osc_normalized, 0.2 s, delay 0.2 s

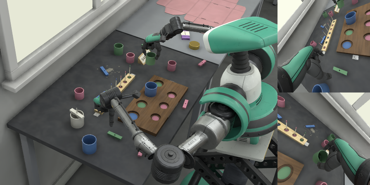R 548 -207 103, 0 0 -100, 100 0 0, 29, tips 15 15 124, 15 74 125, 6 44 64, -10 41 57, -21 41 52. L 503 267 99, -2 -1 -100, -69 72 1, 50, tips 15 -2 125, 15 -90 126, 6 -43 74, -10 -40 66, -22 -39 59. Base. Camera -69 1248 1191, 32 -69 -65, -88 -46 7

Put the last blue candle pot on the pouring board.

[-0.191, 0.160, -0.043, -0.004, -0.003, -0.004, 0.70, 0.000, 0.000, 0.000, 0.000, 0.000, 0.000, 0.000, 0.000, 0.000, 0.002, 0.006, -0.007, 0.000, 0.000, 0.000, 0.032, 0.245, -0.037, 0.004, -0.012, -0.123, -0.03, 0.000, 0.000, 0.000, 0.000, 0.000, 0.000, 0.000, 0.000, 0.000, 0.000, 0.000, 0.000, 0.000, 0.000, 0.000, 0.000, 0.000, 0.000]
